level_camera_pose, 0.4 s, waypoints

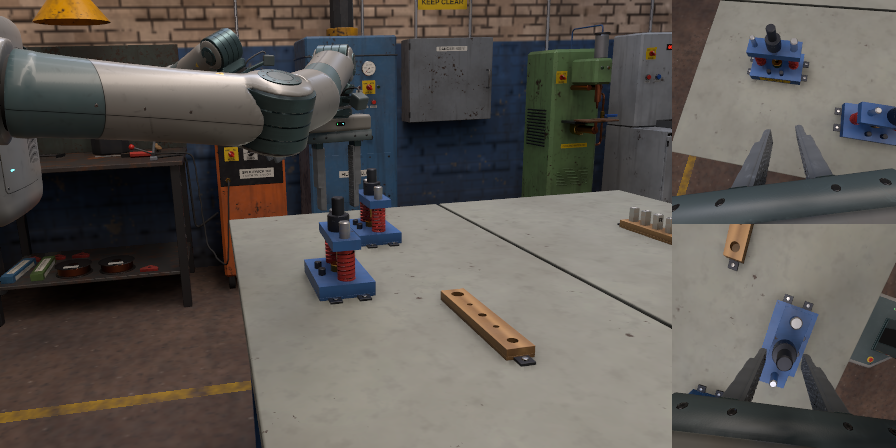R -3 231 1120, 0 100 0, -92 0 -38, 56. L -147 163 1347, 36 91 21, 49 0 -87, 38. Base. Camera 398, -1 24 97, 100 3 0
R499558530500600500408500462056 L463541587536591521549500413038 B500500500

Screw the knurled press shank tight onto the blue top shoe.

R491539522500600500408500462056
